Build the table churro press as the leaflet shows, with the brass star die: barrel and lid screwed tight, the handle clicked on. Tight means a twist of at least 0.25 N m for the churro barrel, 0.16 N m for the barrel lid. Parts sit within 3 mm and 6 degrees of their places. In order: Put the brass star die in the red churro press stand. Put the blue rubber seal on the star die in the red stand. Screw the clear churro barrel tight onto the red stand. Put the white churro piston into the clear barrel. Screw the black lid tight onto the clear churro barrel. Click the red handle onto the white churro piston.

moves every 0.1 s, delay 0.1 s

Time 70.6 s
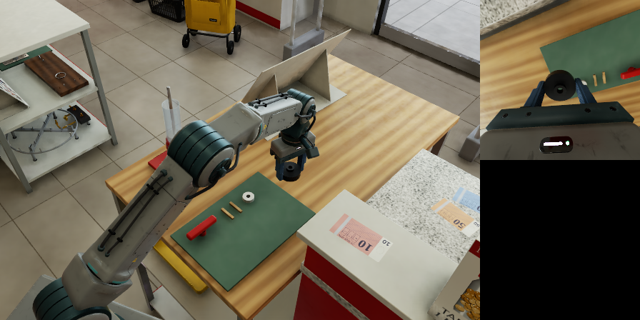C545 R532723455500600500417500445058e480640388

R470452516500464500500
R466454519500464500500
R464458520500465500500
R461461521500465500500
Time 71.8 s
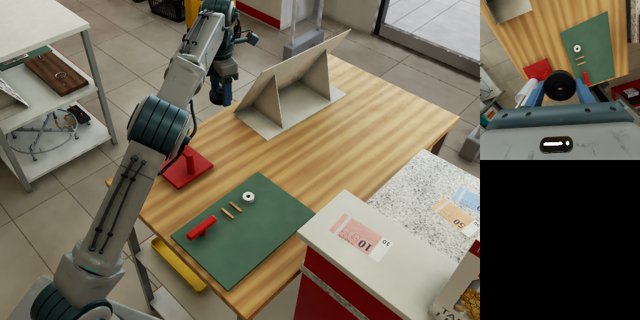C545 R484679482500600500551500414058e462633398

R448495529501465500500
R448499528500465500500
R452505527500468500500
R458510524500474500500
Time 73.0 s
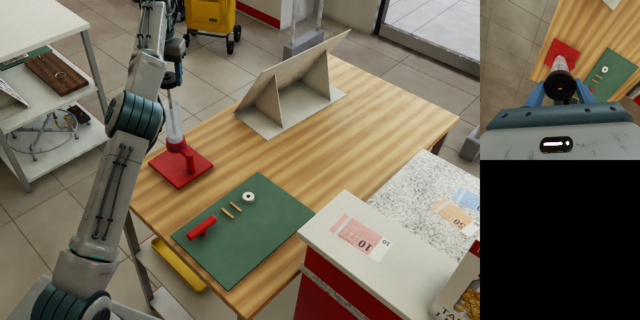C545 R450682501500600500597500475058e446643416

R499513500
R499515500
R500511500
R500509500e506502499
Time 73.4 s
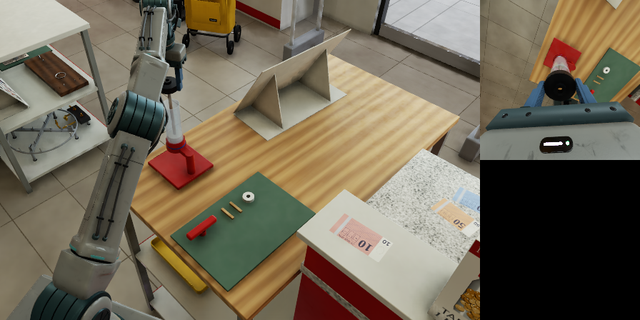C545 R449687501500600500597500475058e448643415

R500509500
R500515500
R500519500
R500523500
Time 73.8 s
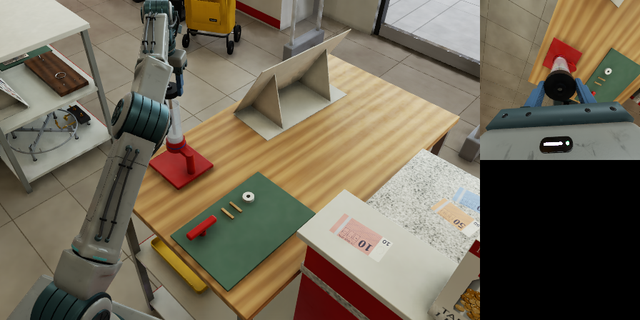C545 R449692501500600500597500475058e450643414

R500523499
R501518499
R500512500
R500508500
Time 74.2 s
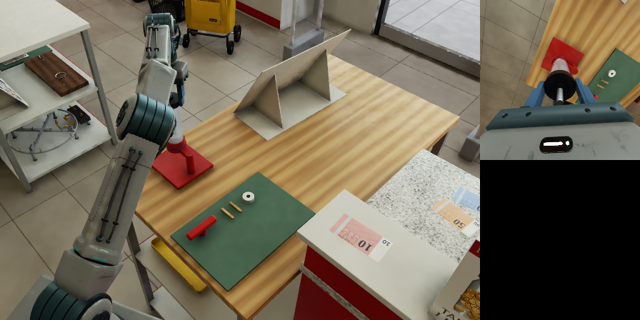C545 R450700501500600500597500475058e452643413

R500507500
R500504500
hold
hold
R500502500500515500500
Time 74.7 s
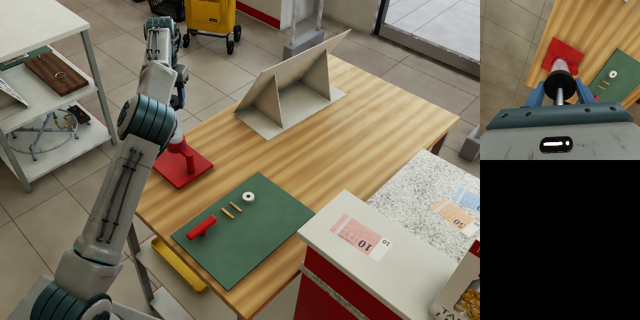C545 R449702501500600500597500475058e453644413

R500501500500532500500
R500501500500547500500
R500501499500556500500
R500501499500560500500
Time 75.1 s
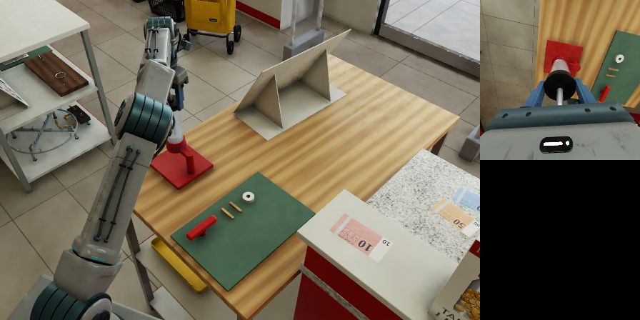C545 R450702501500600500581500442058e451643413

R500501499500561501500
R500501499500561501500
R500501499500562500500
R499501499500562500500
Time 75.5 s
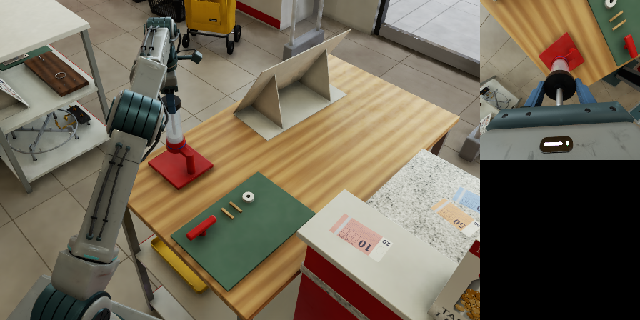C545 R450702501500600500510500401058e447641413

R499501499500561500500
R499501499500561500500
R499501499500561501500
R499501499500562501500
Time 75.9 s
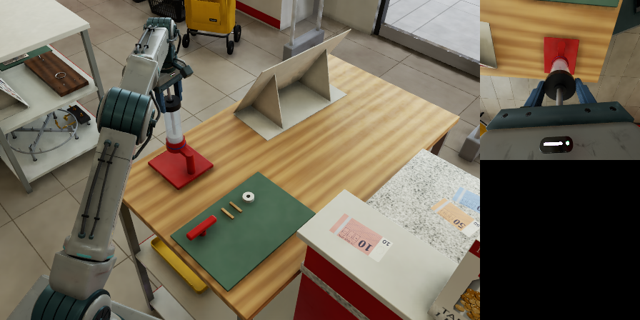C545 R450702501500600500431500427058e443639413

R499501499500561500500
R499501499500561501500
R499501499500561501500
R498501499500561501500e493499501
